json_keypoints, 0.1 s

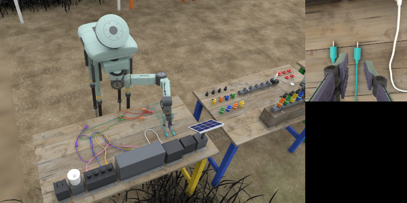R 745 212 910, 19 4 -98, -11 -99 -6, 26. Base. Camera 1762 -496 2399, -62 34 -71, 42 91 7
{"arm": {"points": [722.7, 207.7, 1028.2, 747.8, 234.7, 911.8, 742.8, 189.3, 909.1]}, "base": [0.0, 0.0, 0.000]}

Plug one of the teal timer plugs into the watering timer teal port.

{"arm": {"points": [722.6, 209.1, 1002.2, 748.2, 235.7, 885.8, 742.4, 190.4, 883.1]}}
